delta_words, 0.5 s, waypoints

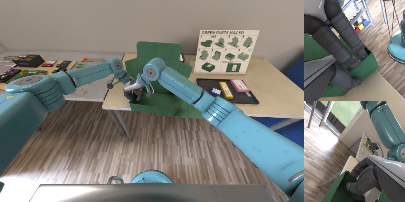R -95 417 348, 0 100 7, -98 -2 20, 25, tips 15 27 124, 21 65 125, 4 68 128. L -105 486 408, -14 99 2, -99 -14 9, 6, tips 16 -36 124, 22 -55 123, 4 -57 124. Base. Head 0 52. Camera 1318, 0 79 62, 100 0 0

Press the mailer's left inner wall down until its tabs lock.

R right 5 down 13 tipnear 1 tipright 1 open 3t500500500i500502500m500504501 L left 1 down 4 tipaway 0 close 6t502491497i500504499m500501499 B500500500
